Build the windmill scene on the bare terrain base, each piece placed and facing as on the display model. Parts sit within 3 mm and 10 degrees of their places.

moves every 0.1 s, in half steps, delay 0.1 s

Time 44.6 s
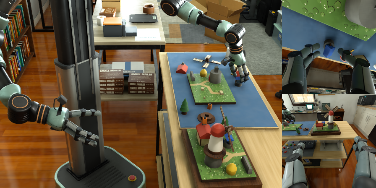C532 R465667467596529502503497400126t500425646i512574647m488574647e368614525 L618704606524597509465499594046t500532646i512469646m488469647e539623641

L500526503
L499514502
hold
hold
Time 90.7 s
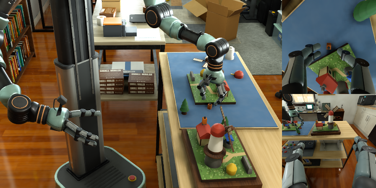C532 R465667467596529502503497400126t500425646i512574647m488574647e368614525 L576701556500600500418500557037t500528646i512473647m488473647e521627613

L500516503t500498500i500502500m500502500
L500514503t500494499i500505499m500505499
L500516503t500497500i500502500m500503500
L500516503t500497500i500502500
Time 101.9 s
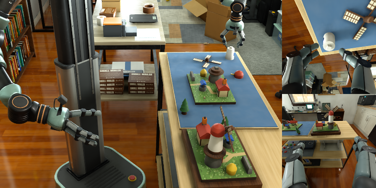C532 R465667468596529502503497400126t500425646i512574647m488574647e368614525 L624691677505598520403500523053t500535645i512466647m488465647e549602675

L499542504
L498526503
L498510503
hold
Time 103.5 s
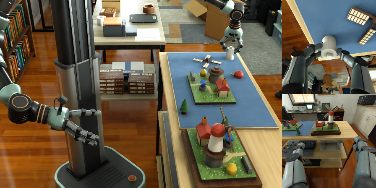C532 R465667468596529502503497400126t500425646i512574647m488574647e368614525 L624699678505598520403500523035t500527646i512475647m488475647e550605669

Lt500487497i500508498m500507498
Lt500485496i500510497m500510497
Li500511497
L499494502i500512497m500511497
L499488502
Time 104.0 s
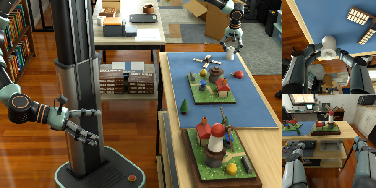C532 R465667468596529502503497400126t500425646i512574647m488574647e368614525 L624699678505598520403500523033t500525645i512476647m488475647e550605670

L497478500
L497470498
L493466492499506502500
L493462487498516503500
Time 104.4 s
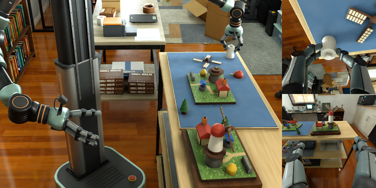C532 R465667468596529502503497400126t500425646i512574647m488574647e368614525 L624695678505598520403500524033t500525645i512476647m488476647e549602675

L488466480496526502500
L484470475496534502500
L482474471494538501500
L482476471496538499500
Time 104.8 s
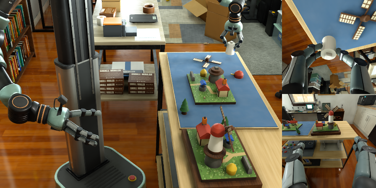C532 R465667468596529502503497400126t500425646i512574647m488574647e368614525 L621689673507598517409499542033t500525645i512476647m488476647e547597683

L481478470497538498500
L480482467497538495500
L480482467498540493500
L480484467499540492500
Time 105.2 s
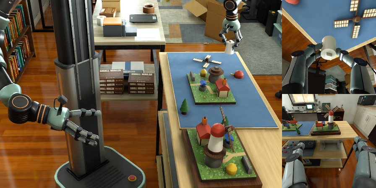C532 R465667468596529502503497400126t500425646i512574647m488574647e369615525 L618684666515598512427503568033t500525645i512476647m488476647e546590690

L479484466500538490500
L479486466502536491500
L479486466502538491500
L479486466505538491500
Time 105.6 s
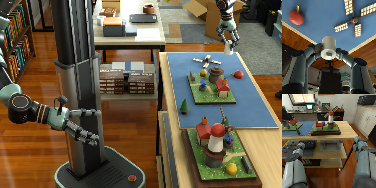C532 R465667468596529502503497400126t500425646i512574647m488574647e369615525 L614682658524597507449507586033t500525645i512476647m488476647e546582694

L480488467506538492500
L481488465506538492500
L481488465508538493500
L479488466509536495500
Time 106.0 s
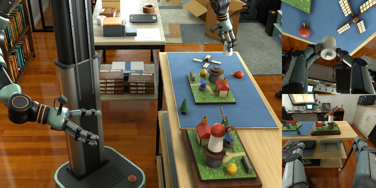C532 R465667468596529502503497400126t500425646i512574647m488574647e368614525 L611680652531595505471505595033t500525645i512476647m488476647e547578695

L479488466508536496500
L480488467510536497500
L481488465510538500500
L481490465509536502500
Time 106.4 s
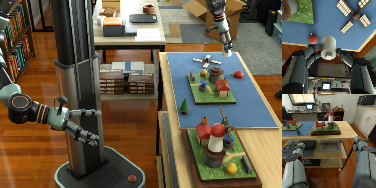C532 R465667468596529502503497400126t500425646i512574647m488574647e368614525 L607678644534594503497498600033t500525645i512476647m488476647e546580695

L481488465508536503500
L481490465508536506500
L481488465507538508500
L481490465505536509500
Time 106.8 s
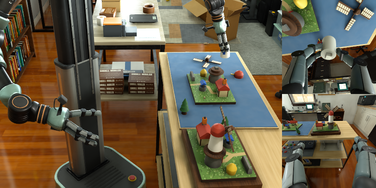C532 R465667468596529502503497400126t500425646i512574647m488574647e368614525 L604676637531595499523493597033t500525645i512476647m488476647e545584694

L483488466505536509500
L481490465504538511500
L481490465503538510500
L481490465500538510500
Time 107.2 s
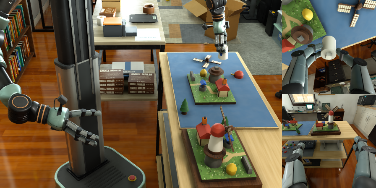C532 R465667468596529502503497400126t500425646i512574647m488574647e368614525 L600674629523597496549492587033t500525645i512476647m488476647e544589692

L481490465498538509500
L483492466497538510500
L481492465498540509500
L481492465497540508500
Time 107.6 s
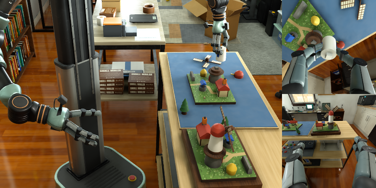C532 R465667468596529502503497400126t500425646i512574647m488574647e368614525 L596673621513598489574498567033t500525645i512476647m488476647e543594689

L481494465496538505500
L483498466496538502500
L482502468496538499500
L482504471494538498500
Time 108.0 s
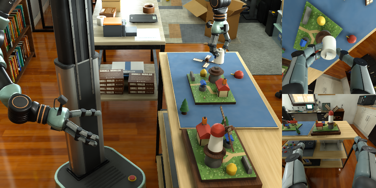C532 R465667468596529502503497400126t500425646i512574647m488574647e368614525 L593672614508598484588501548033t500525645i512476647m488476647e541600686

L488506480495530496500
L495508491497520498500
L497506498498512499500
hold
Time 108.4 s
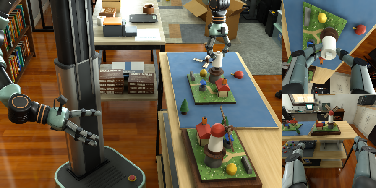C532 R465667468596529502503497400126t500425646i512574647m488574647e368614525 L591674610506598480596500529033t500525645i512476647m488476647e539603684

hold
hold
L499502504500498500500
L501506506
